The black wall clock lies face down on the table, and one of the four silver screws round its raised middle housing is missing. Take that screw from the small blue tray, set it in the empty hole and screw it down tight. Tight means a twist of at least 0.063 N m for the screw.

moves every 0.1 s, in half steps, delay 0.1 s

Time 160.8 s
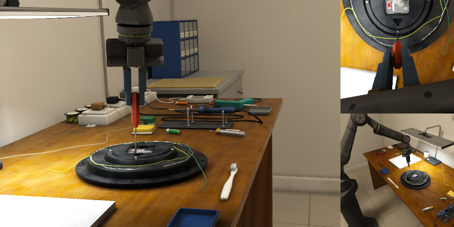C511 R480540494494599515599504514015

R501502498499516502500
R501502498500504500500
R502502501501488498500
R501502503500478496500
R499502502500480496500
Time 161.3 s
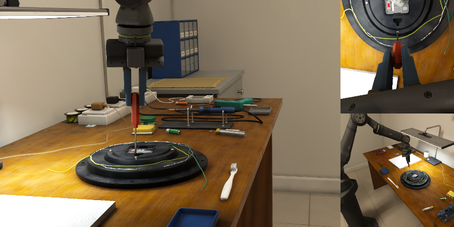C511 R481540494494599515599504514015

R498502499501494498500
R500502500499512502500
R500502500498522504500
R501502498498522504500
R501502498500504500500
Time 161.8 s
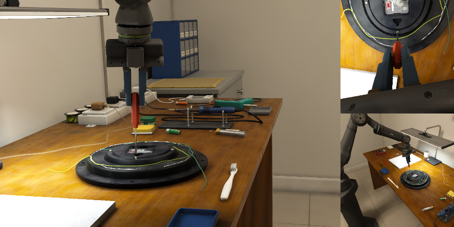C511 R481540494494599515599504510015

R501502498501488498500
R500500500501478498500
R499498502499480497500
R499500502499496497500
R499500502499512502500
